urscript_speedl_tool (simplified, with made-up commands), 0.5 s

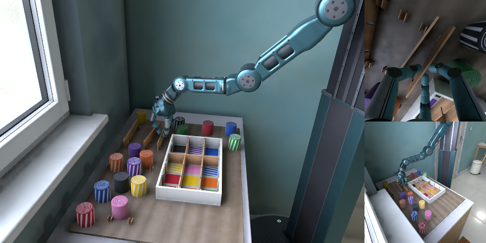R -64 654 1151, -3 100 0, 99 3 -16, 17, tips 0 -16 152, 15 8 153, -14 8 153. Base. Camera 707, 1 46 89, 100 -3 0

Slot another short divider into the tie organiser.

speedl(in_tool([0.000, 0.000, 0.003, 0.00, 0.00, 0.00]), a=5)
rq_move(255)
set_thumb([0.000, 0.007, 0.000])
set_index([-0.014, -0.008, 0.001])
set_middle([0.015, -0.007, 0.000])
set_base([0.000, 0.000, 0.000])
